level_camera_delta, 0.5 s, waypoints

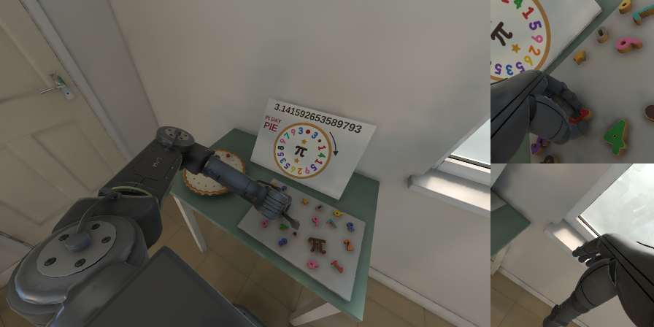R 527 255 124, 0 100 0, 57 0 82, 81, tips 13 -10 103, 18 89 104, 3 90 105, -11 90 102, -24 88 86. L 132 559 326, 0 100 1, -58 1 -81, 17, tips 13 -26 104, 20 -55 105, 5 -57 105, -8 -34 55, -18 -33 50. Base. Camera 583, 0 69 72, 100 0 0

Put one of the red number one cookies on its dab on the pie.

R500500500500500500500 L500501499499499501496t500499500i500504500m500504500r499500500l500500500 B500500500
